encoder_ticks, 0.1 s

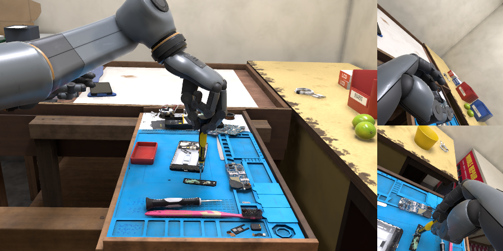R joints 64 37 -53 76 32 -93 82, 731 -199 123, 0 -3 -100, 77 -64 2, 4, tips 17 35 123, 24 56 125, 6 53 125, -14 43 56. L joints 121 15 -127 114 -145 100 60, 549 23 159, 89 -45 -2, -45 -89 -5, 43, tips 17 -17 124, 26 -76 125, 6 -76 125, -13 -40 67. Torso joints 496. Camera 451 -746 353, 39 85 -36, 91 -40 3
2775,2469,1450,2910,2416,992,2975,4,17,35,123,24,56,125,6,53,125,-14,43,56,3428,2214,604,3344,396,3190,2728,43,17,-17,124,26,-76,125,6,-76,125,-13,-40,67,496

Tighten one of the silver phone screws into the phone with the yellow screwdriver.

2773,2470,1451,2913,2415,991,2976,0,18,46,120,24,49,122,6,49,122,-13,43,56,3428,2214,604,3345,396,3190,2728,43,17,-17,124,26,-76,125,6,-76,125,-13,-40,66,496
